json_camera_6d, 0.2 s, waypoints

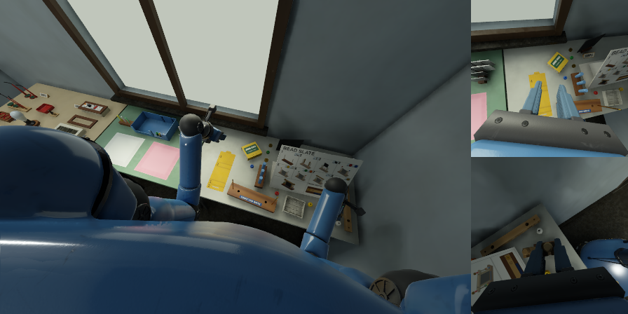R 493 278 752, 41 72 56, -64 67 -38, 21. L -72 -102 732, 33 1 94, 81 51 -29, 32. Base. Camera 974, 0 -50 -87
{"right": {"position": [0.493, 0.278, 0.752], "rotation": [0.646, 0.208, -0.735, -0.644, 0.665, -0.377], "gripper": 0.021}, "left": {"position": [-0.072, -0.102, 0.732], "rotation": [0.481, -0.862, -0.159, 0.811, 0.506, -0.293], "gripper": 0.032}, "base": [0.000, 0.000, 0.000]}

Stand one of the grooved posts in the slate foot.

{"right": {"position": [0.491, 0.277, 0.753], "rotation": [0.643, 0.217, -0.734, -0.647, 0.666, -0.370], "gripper": 0.000}, "left": {"position": [-0.072, -0.102, 0.732], "rotation": [0.481, -0.862, -0.159, 0.811, 0.506, -0.293], "gripper": 0.032}, "base": [0.000, 0.000, 0.000]}
